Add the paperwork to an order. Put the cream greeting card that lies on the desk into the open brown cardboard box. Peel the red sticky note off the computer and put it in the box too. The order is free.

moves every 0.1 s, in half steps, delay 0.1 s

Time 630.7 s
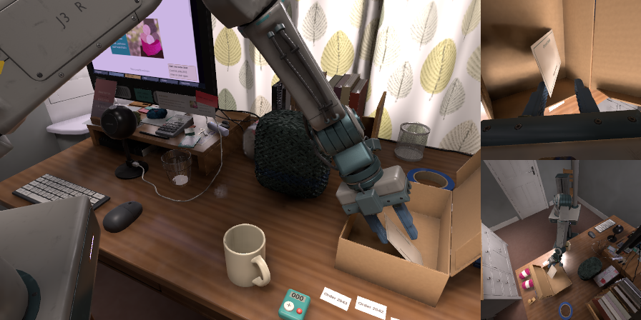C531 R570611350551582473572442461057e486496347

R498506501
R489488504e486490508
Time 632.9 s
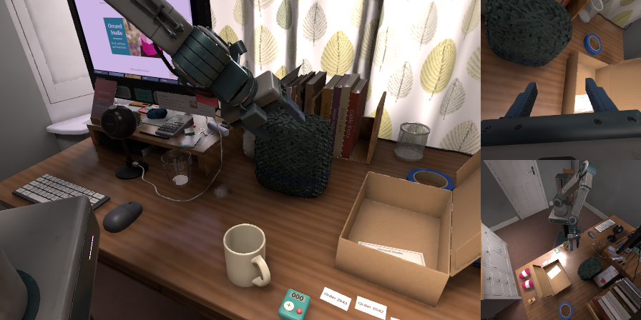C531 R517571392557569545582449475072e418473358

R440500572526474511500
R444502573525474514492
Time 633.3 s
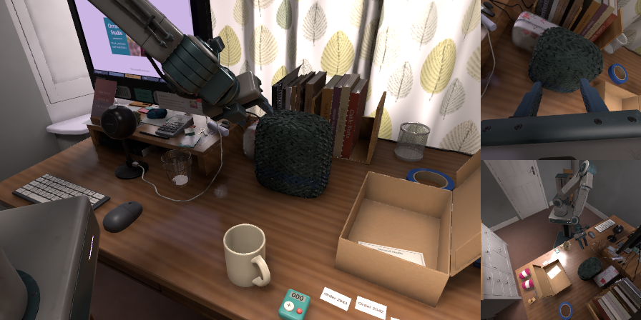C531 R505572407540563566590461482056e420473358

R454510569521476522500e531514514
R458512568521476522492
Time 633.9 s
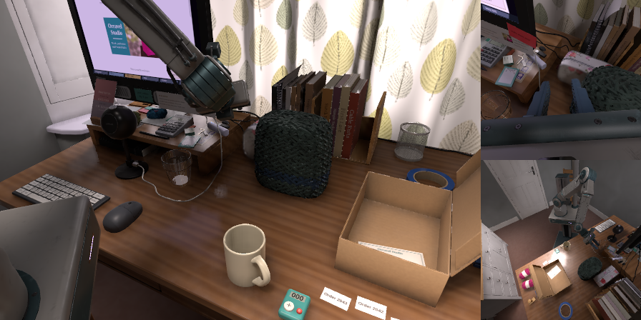C531 R490575430507551586599486500032e430480364

R460508563521478520500e529540530
R462508557520480518497e529540525
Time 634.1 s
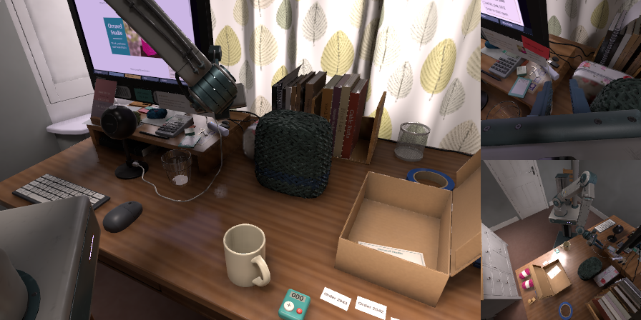C531 R486576437496544590599493508025e433484367

R470506544516484513500e524532519
R479502529511488511500e516524513
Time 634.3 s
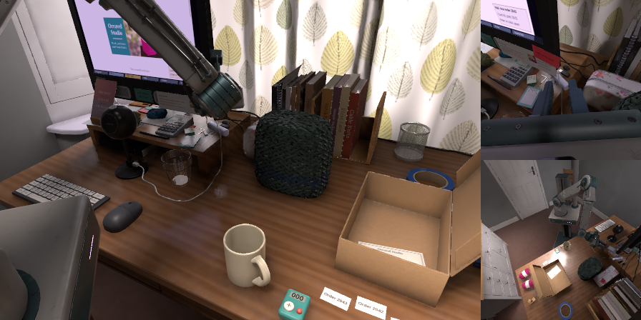C531 R482577442488538592599498514022e436487369

R489500515e509512507
R498500505503498501500
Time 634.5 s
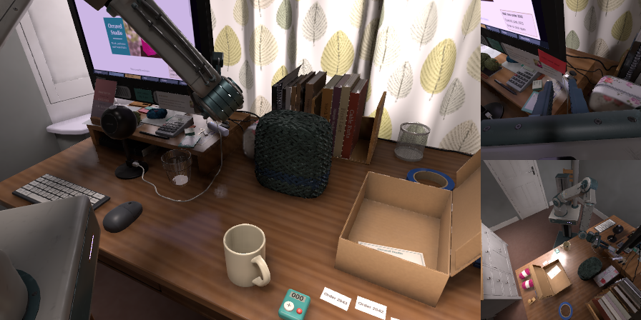C531 R481577444485536592599500516022e437489370

hold
hold
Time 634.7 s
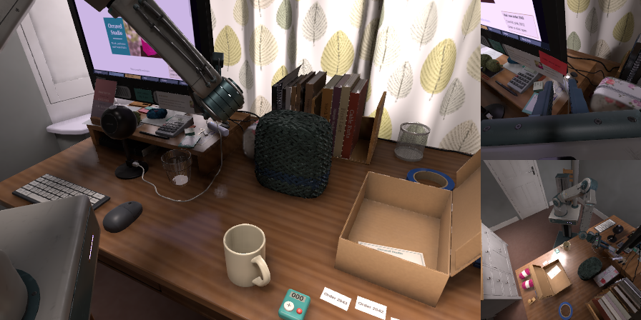C531 R481577444484535592599500517022e437489370

R501502504497492499500
R503506507497484499500
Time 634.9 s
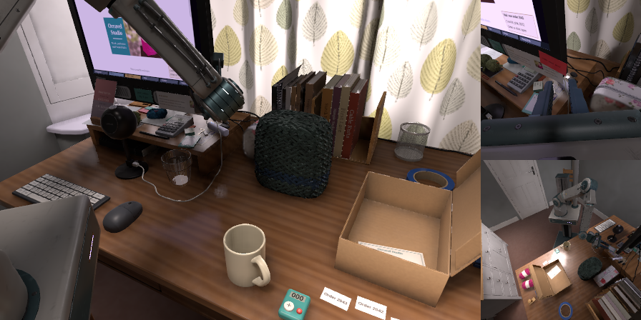C531 R481577444483536592598500519022e438489370

R505510513495476498500
R506512517494468496500
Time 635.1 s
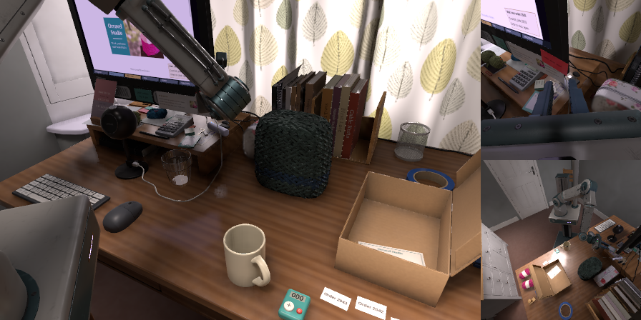C531 R481578446475538589596500527022e441492371

R508512516493464494500
R508514516493464494500e534546515
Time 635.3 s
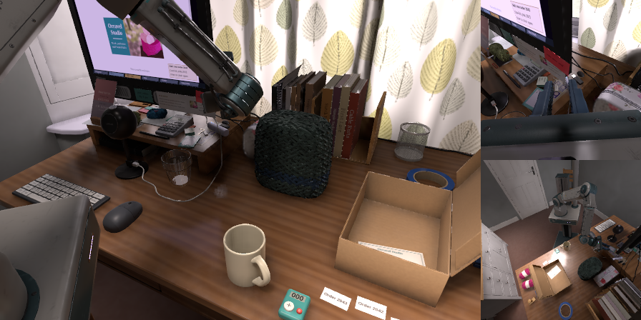C531 R482580448464540584592498540022e445496373

R508514516492464497500e534550515
R506514517492462497500e537554513
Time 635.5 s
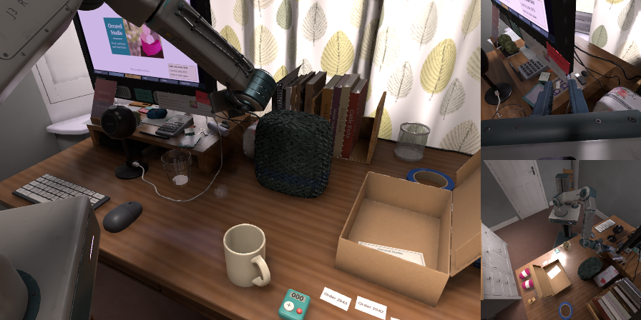C531 R483581450454543578586498552022e448501374

R511512517494462496500e543558511
R511512517493462494500
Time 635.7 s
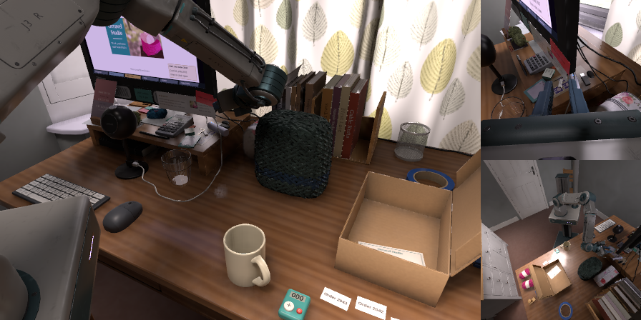C531 R484583452444546569577498564022e453507376

R510512515493464494500
R510514515494464496497
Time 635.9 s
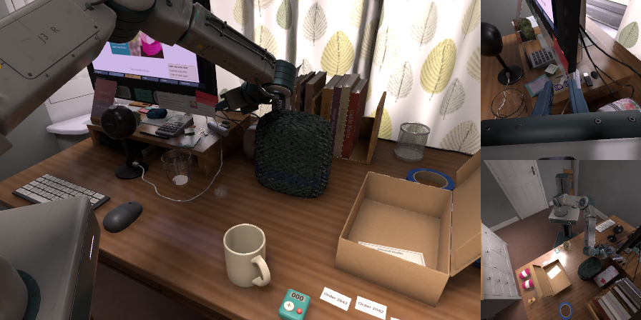C531 R485584453436549559567498574022e458514376

R510514515494466496497
R508512514494470496500
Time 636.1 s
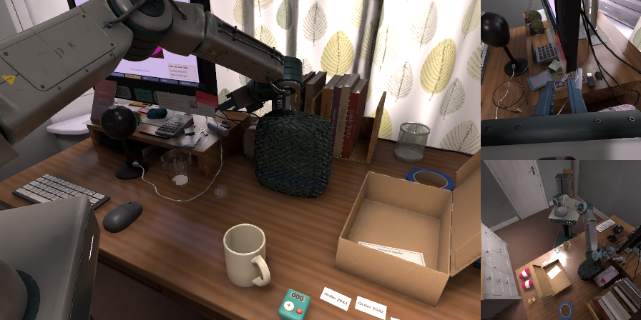C531 R486586455430552549557500582019e464522376

R497504514497478497500
R486500514
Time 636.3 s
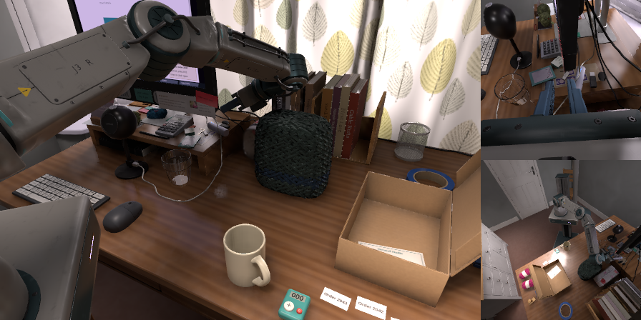C531 R486587456426553542550501587019e468529375

R487500509502496499500
hold
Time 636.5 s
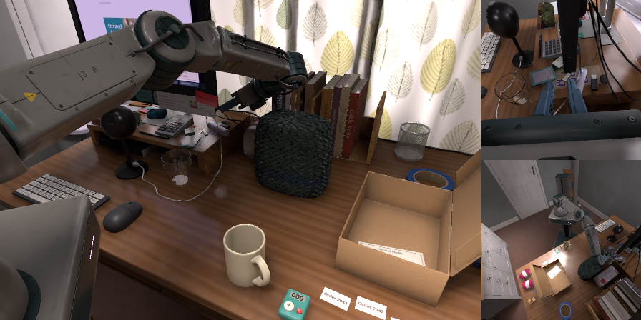C531 R484587458426553541548500588019e468529375

hold
hold
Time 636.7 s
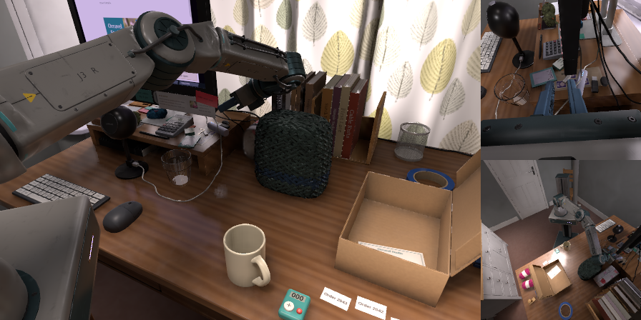C531 R484587458426553541548500588019e468530375

R500498500
hold
R501500502
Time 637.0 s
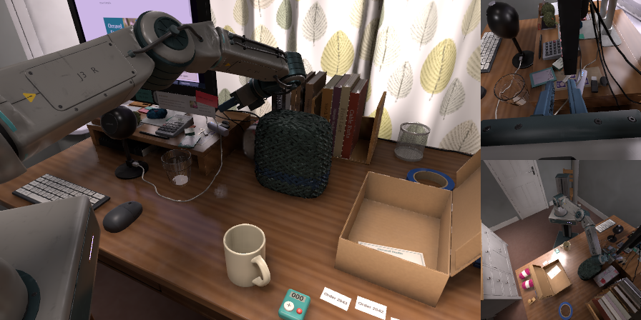C531 R484587458426553541548500588019e468530375

R502502506
R501504508
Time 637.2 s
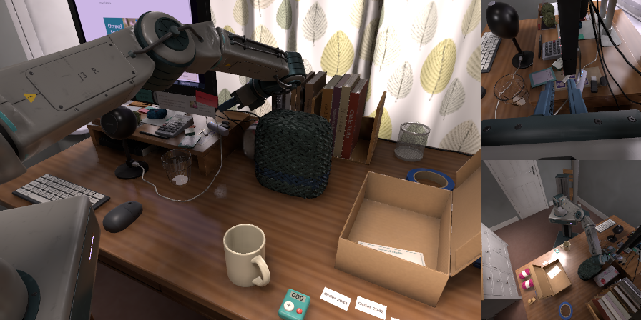C531 R484587458426553541548500588019e469531375

R495502508
R490500506
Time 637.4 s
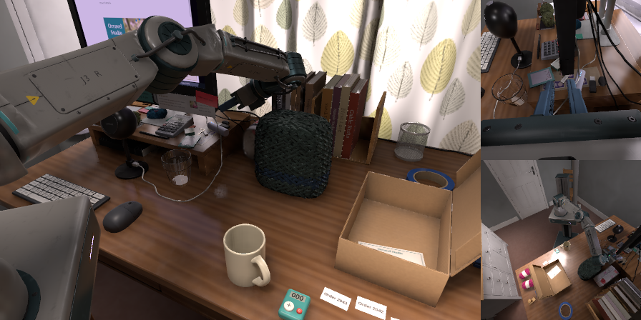C531 R484587459426553541548500588019e469532375

R487498505
R491500504
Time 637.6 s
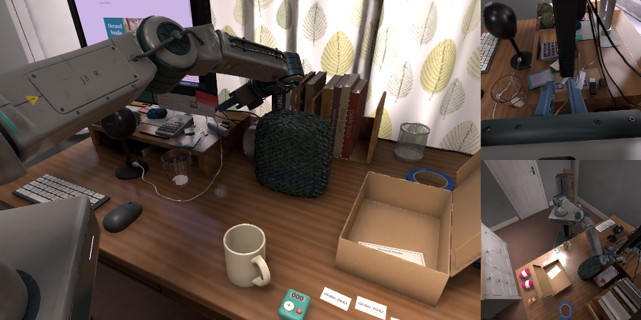C531 R483587460426553541548500588019e468531375

R493500503
R494500502
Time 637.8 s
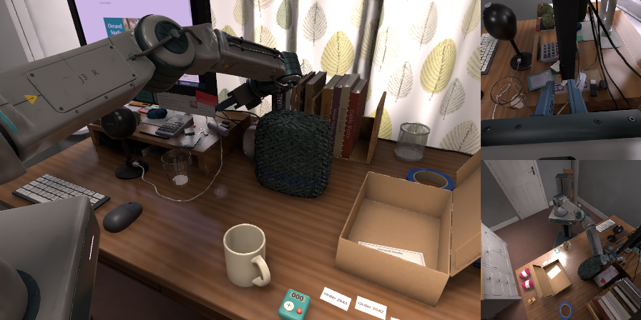C531 R482587460426553541548500588019e467531375

R495500504
R495500504
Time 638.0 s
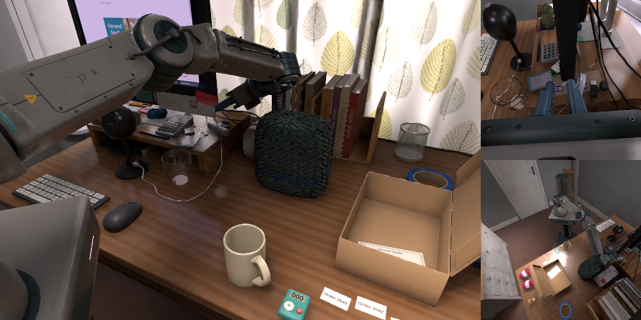C531 R481587461426553541548500588019e467531375

R494500502
R493500503
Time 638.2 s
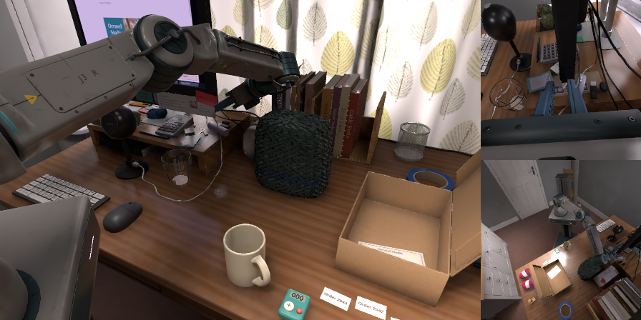C531 R481587461426553541548500588019e467531376

R493498503
R493498503
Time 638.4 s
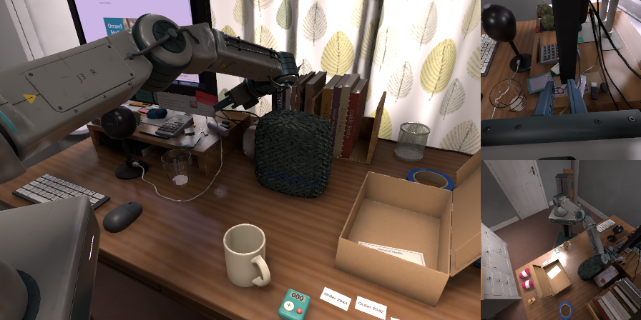C531 R480587461426553541548500588019e466531376

R494500502
R495500504
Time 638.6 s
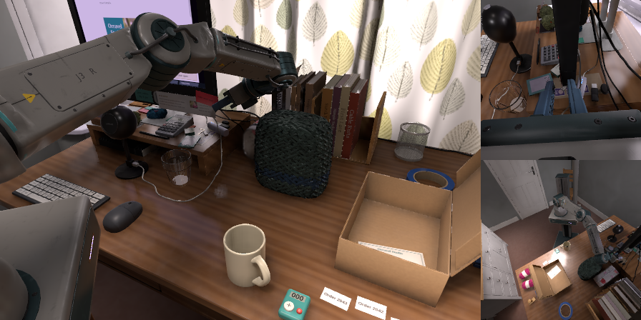C531 R479587462426553541548500588019e466530376

R495500504
R493498503
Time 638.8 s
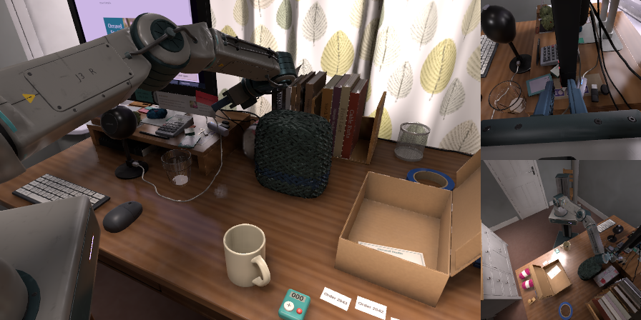C531 R479587462426553541548500588019e466530376

R500500500
hold
